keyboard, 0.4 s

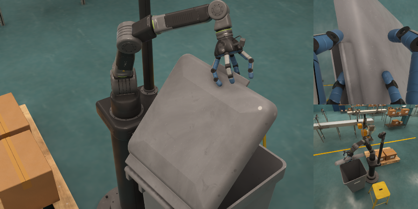R 249 935 1314, 21 78 -59, -92 36 15, 98, tips 0 -57 146, 57 0 147, 0 57 147, -59 -1 147. Camera 2183, -2 62 78, 100 4 0

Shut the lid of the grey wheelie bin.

> d50 f71 w40 k8 q2 j7 x1 ring 2 1 0
